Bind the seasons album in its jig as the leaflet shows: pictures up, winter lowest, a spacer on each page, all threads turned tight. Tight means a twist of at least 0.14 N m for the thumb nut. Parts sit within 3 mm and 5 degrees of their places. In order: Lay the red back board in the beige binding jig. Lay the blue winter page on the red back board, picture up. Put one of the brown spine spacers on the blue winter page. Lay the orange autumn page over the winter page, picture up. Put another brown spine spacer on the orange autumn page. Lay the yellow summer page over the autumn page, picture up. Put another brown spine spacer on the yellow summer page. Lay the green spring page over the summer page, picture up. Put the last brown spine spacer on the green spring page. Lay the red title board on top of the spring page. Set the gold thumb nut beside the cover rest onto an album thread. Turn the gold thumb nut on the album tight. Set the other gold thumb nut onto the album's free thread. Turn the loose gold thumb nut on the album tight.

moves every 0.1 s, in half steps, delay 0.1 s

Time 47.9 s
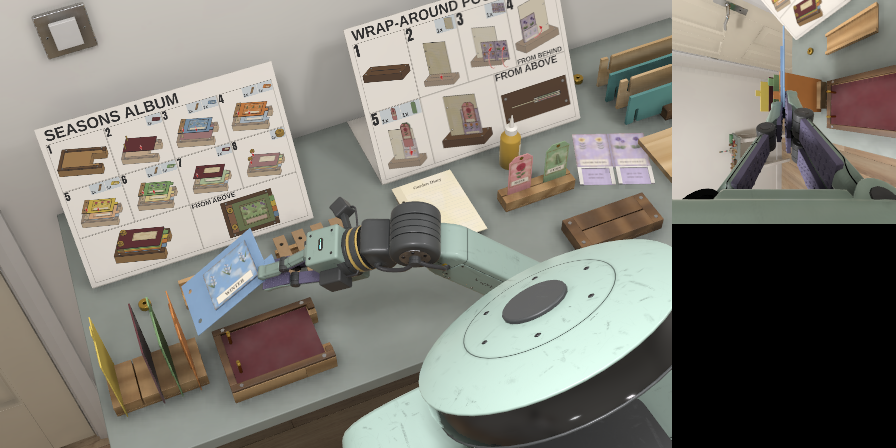C549 R458780468411543515545587517002e574824445

R542592498489500527500
R535592497488500525500
R528586495489500521500
R521574496491500517500
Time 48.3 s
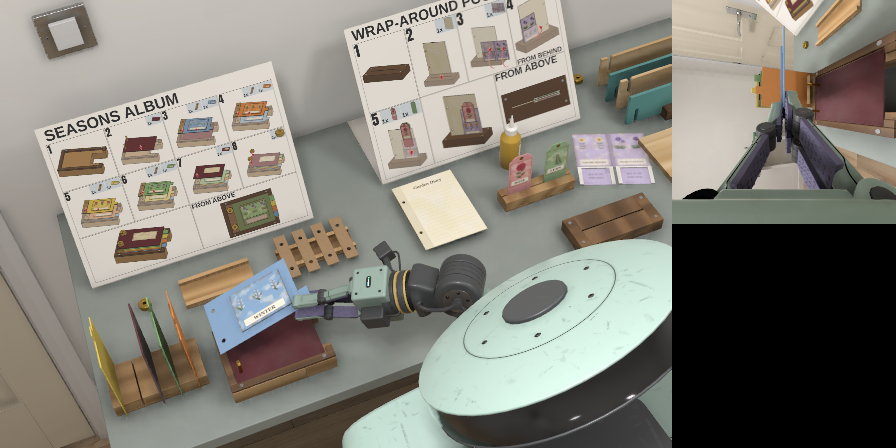C549 R467799468404523514525596510002e561856410

R517562498493500513500
R510544499494498508500
R503524497
R500512497499498499500
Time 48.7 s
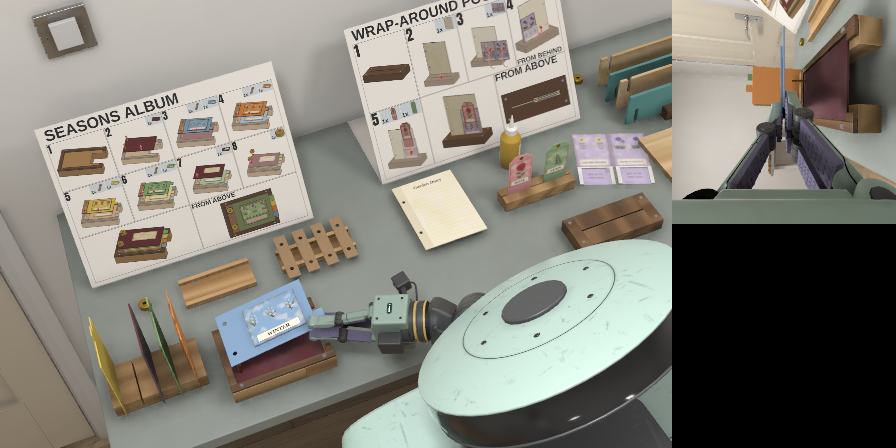C549 R470810467402515513516599506002e542864396

hold
hold
R501504501
R501506501
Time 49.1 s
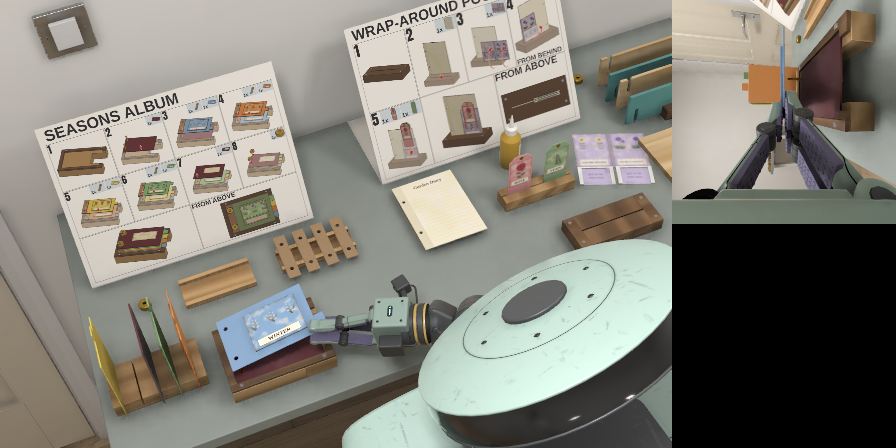C549 R470811467402516512516598506002e541864396

R500510500e482504492
R500512500e485504490
R500516500e499502487
R501522499e519498482
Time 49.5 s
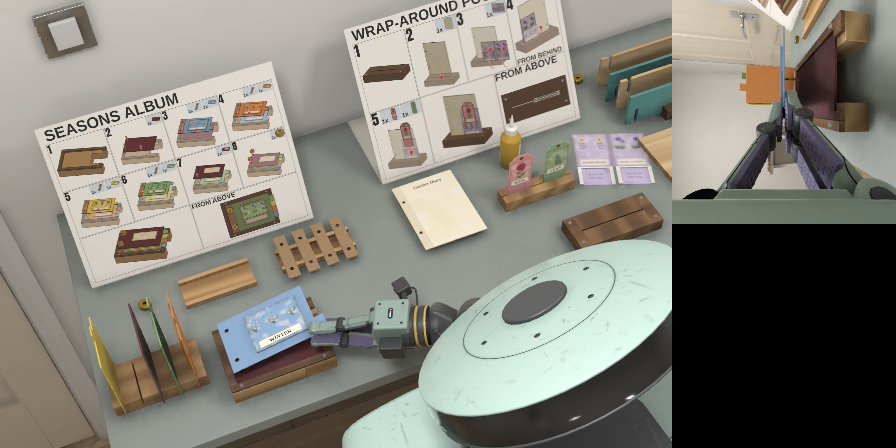C549 R470813467402515512516599506002e539865394

R501528499499500501500e540494476
R500532500e550490472
R501528501499500501500e543490476
R501520499499500501500e529494484
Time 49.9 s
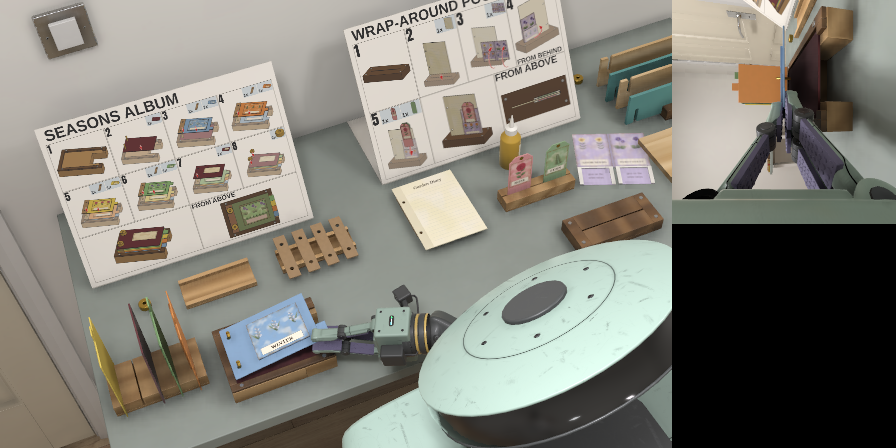C549 R470819467402515512515599505002e548863389

R501512499
R500504500
hold
hold
R500500500500500500510
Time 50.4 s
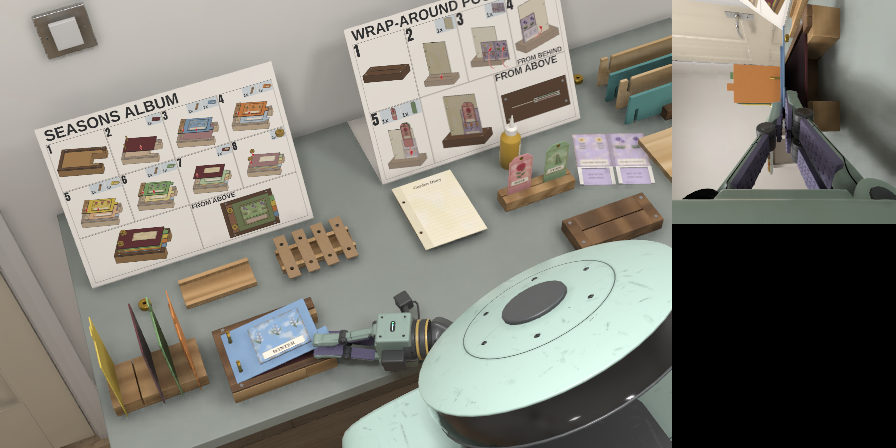C549 R470821467402514512515599505002e550863388

hold
R504498502500500500503
R513498505
R525498509
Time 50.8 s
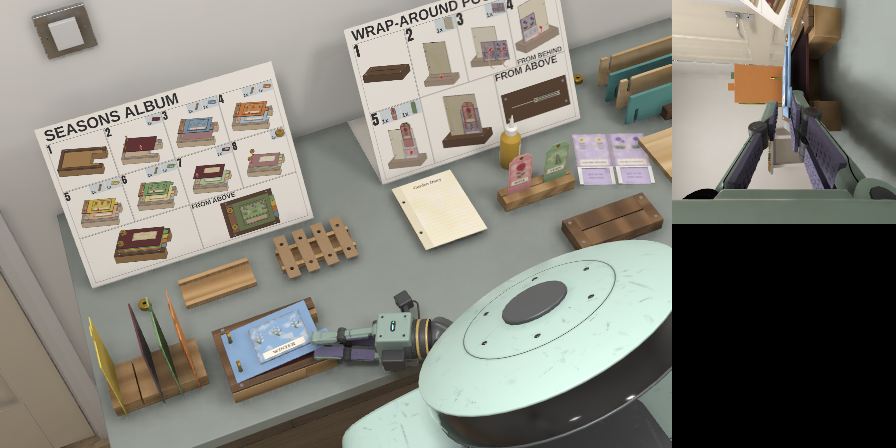C549 R471820467402514512515599505012e549863388

R538494514e481504509
R538492514e476506512
R529494511e478504512
R517492509499502499500e480504516
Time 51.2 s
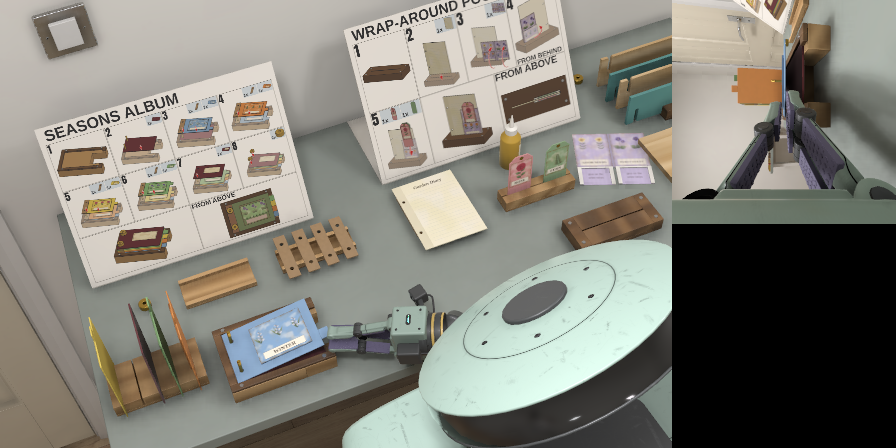C549 R478819470402514512515599505005e546864390

R505486509496504493500e474504525
R497480508489508488500e491500534
R494474511486512485500e534488539
R494468514486514483500
